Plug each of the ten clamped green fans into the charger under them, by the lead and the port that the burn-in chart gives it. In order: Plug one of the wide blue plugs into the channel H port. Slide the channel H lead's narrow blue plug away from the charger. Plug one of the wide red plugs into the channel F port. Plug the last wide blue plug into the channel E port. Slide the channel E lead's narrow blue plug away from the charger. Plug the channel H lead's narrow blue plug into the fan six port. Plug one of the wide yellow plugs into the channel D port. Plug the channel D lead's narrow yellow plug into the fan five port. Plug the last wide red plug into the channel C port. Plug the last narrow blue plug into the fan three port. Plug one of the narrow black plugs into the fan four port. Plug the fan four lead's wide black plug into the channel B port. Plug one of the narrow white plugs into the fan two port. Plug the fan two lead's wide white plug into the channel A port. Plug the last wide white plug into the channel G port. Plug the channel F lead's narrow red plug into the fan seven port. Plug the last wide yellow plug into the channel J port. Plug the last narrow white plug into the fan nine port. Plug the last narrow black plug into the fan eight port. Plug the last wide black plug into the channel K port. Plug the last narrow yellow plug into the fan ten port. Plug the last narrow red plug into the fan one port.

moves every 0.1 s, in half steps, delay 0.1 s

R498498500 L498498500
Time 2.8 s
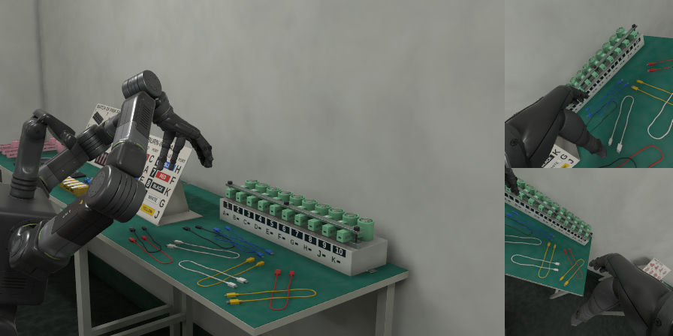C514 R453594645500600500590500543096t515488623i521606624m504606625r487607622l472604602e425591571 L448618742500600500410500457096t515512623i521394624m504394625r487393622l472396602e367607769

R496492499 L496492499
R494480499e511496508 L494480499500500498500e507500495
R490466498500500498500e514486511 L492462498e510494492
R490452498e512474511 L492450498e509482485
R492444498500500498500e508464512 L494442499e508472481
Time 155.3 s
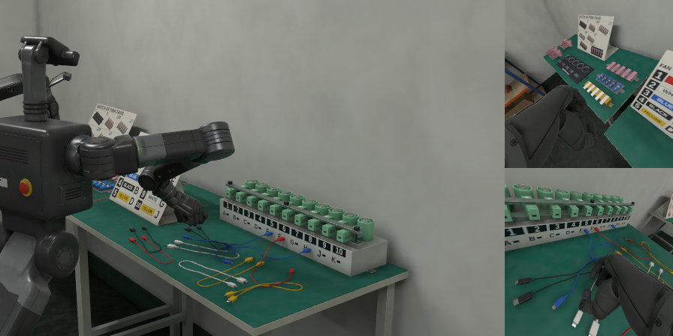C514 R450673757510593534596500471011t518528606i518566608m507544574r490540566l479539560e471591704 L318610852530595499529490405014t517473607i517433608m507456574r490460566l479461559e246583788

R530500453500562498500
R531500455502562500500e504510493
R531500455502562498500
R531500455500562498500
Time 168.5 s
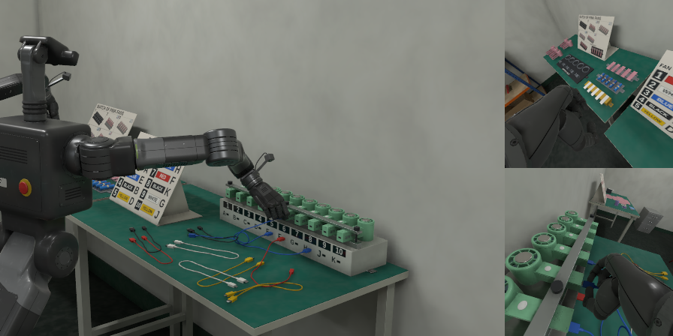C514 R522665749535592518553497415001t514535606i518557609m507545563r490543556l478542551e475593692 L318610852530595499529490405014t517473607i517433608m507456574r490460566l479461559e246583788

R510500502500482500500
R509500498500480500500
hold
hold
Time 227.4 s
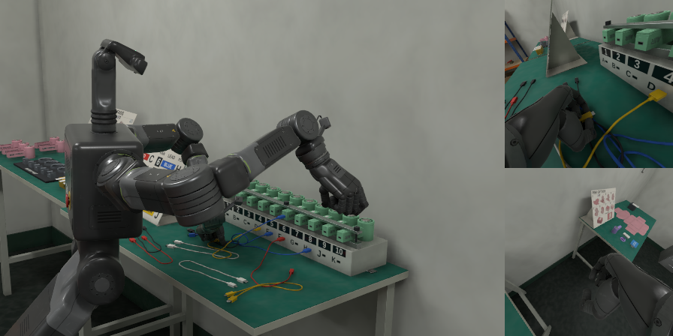C514 R546609596505596529586510450011t517529607i517566608m506543574r490540565l479539560e468583542 L472690764532589533551514415004t517466606i518439607m506456570r490459562l478461555e442603775

Lt500507501i499495500m500500502r500500502
Li500500501r500500501
Lt499505501i500502500
Lt499504501
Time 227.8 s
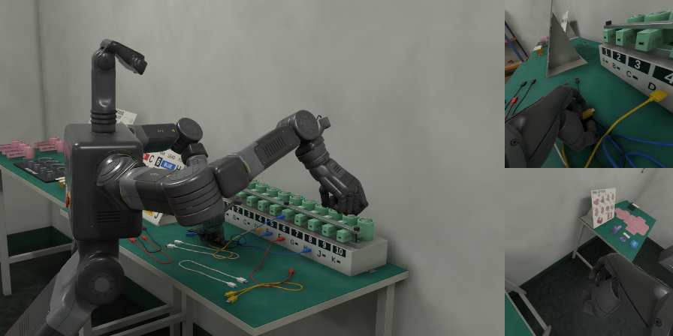C514 R546609596505596529586510450011t517529607i517566608m506543574r490540565l479539560e468583542 L472690764532589533551514415012t518472606i517432608m506457574r490460566l478461559e441602776

hold
hold
Lt498502500
Li500502499
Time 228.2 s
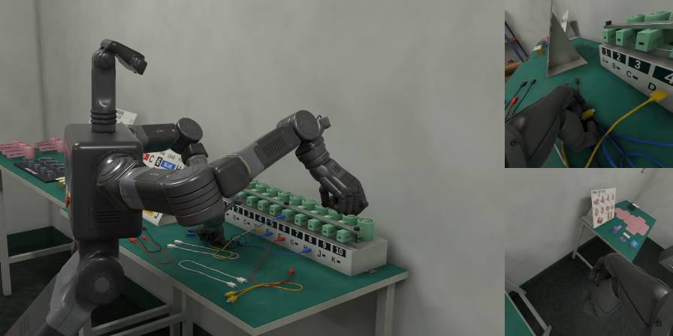C514 R546609596505596529586510450011t517529606i517566608m506543574r490540565l479539560e468583542 L472690764532589533551513415013t518473606i517434608m506457574r490460566l478461559e441602776

L500500500
L498494500t498501501
L496486497500502500500i500500501
L494476497496504501500t499500500
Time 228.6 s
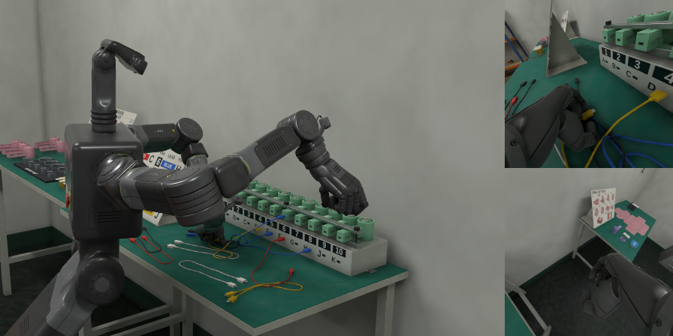C514 R546609596505596529586510450011t517529607i517566608m506543574r490540565l479539560e468583542 L472690764532589533551513415012t517473606i518435607m506457574r490460566l478461559e441602776

L489468496489506502500t501498500i500499500
L485462495481506504500
L483464495477506504500
L485470495479506504500
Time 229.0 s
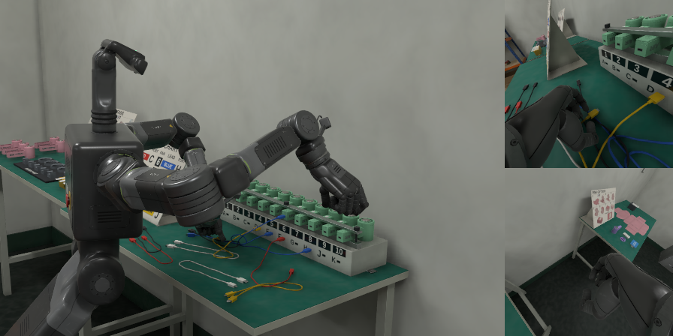C514 R546609596505596529586510450011t517529607i517566608m506543574r490540565l479539560e468583542 L470685762532591526548509413012t517472606i518434608m506457574r490460566l478461559e438598779

L489482496485506501500
hold
hold
L500500502
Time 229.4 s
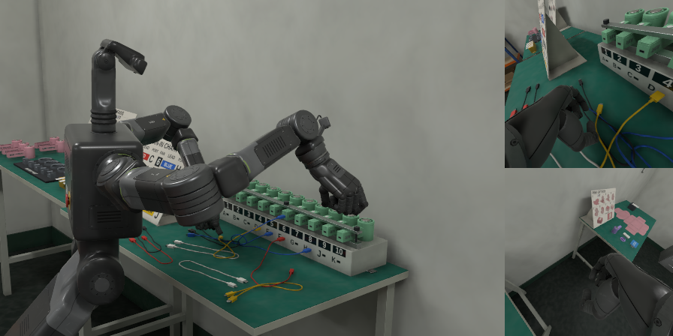C514 R546609596505596529586510450011t517529607i517566608m506543574r490540565l479539560e468583542 L468681761531594515545500410012t517472606i518434608m506457574r490460566l478461559e431593783

hold
hold
hold
L500478502500494500500
L500460502500486500500
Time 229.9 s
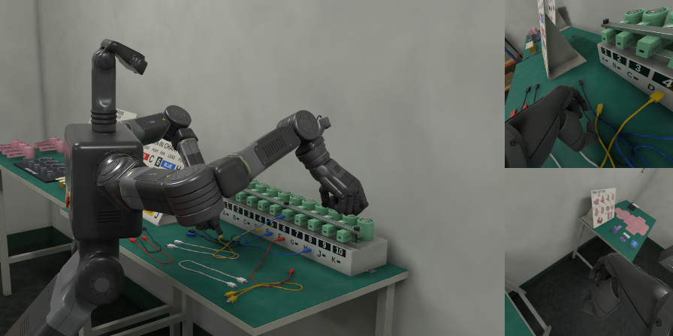C514 R546609596505596529586510450011t517529607i517566608m506543574r490540565l479539560e468583542 L468681761531594516545500411012t517472606i518434608m506457574r490460566l478461559e431593783

L503458505500468498500
L505474507502450498500
L508486510503440496500e526502483
L508494510503436496500e526506483
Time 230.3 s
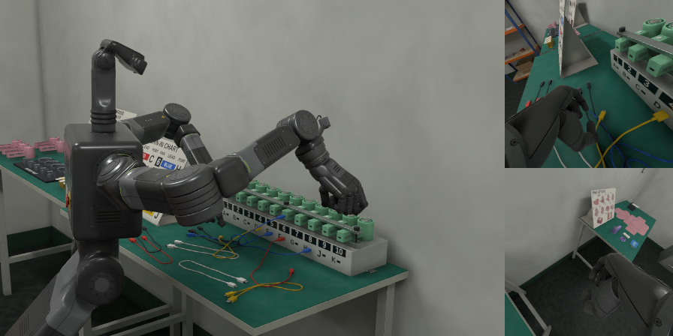C514 R546609596505596529586510450011t517529606i517566608m506543574r490540565l479539560e468583542 L469674762527593523565500424012t517472606i518434608m506457574r490460566l478461559e432591783

L508500510505438497500e521516486
L508504510504438499500e519522487
L508512512504438499500e519524485
L506522511502442498500
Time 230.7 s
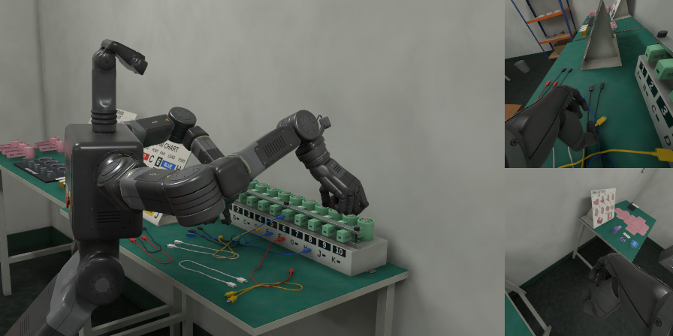C514 R546609596505596529586510450011t517529607i517566608m506543574r490540565l479539560e468583542 L471675764516592536590501457012t517472606i518434608m506457574r490460566l478461559e436594780

L503530507502460498500
L501532504500480498500
L500520502
hold
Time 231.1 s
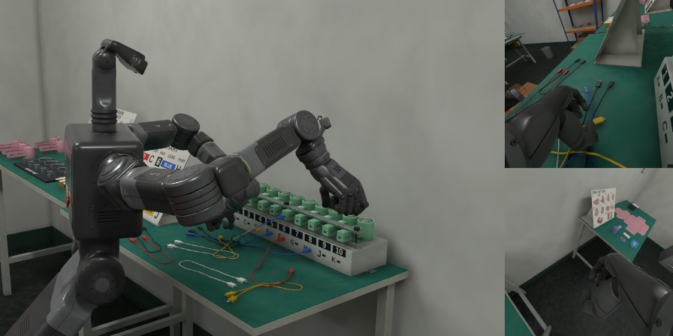C514 R546609596505596528586510450011t517529607i517566608m506543574r490540565l479539560e468582542 L471680766508592540598500480012t517472606i518434608m506457574r490460566l478461559e439599778

L498500502500500500500
hold
hold
L498498500
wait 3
L499510504500502500500
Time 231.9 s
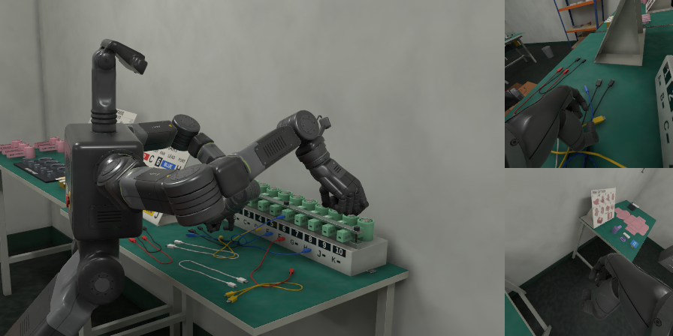C514 R546609596505596529586510450011t517529607i517566608m506543574r490540565l479539560e468582542 L471681766508592540598500480012t517472606i518434608m506457574r490460566l478461559e439600777

L498522508500506500500
L498536510500508498500
L498540510500508498500
L496538507
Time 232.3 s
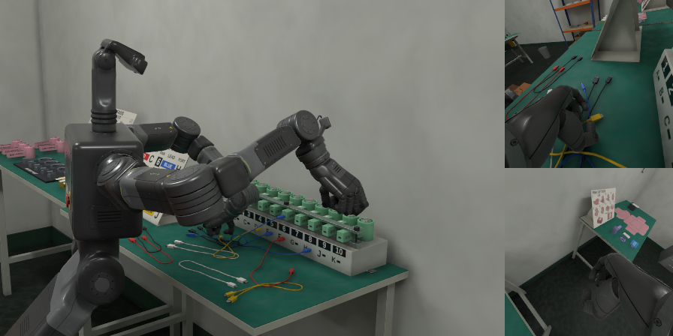C514 R546609596505596529586510450011t517529607i517566608m506543574r490540565l479539560e468582542 L472686767510591539597500477012t517472606i518434608m506457574r490460566l478461559e440602777

L497528506500504500500
L497518504
L500510502
L500508502
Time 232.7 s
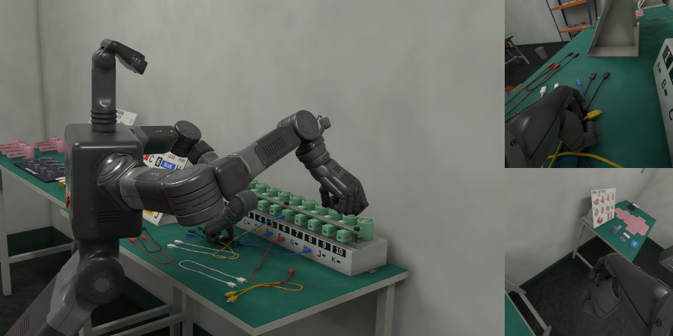C514 R546609596505596529586510450011t517529607i517566608m506543574r490540565l479539560e468582542 L471691768510591540597500475011t517472606i518435606m506457574r490460566l478461559e440605776

Li499500502
hold
Li499500503
hold
Lt500495500i499498502
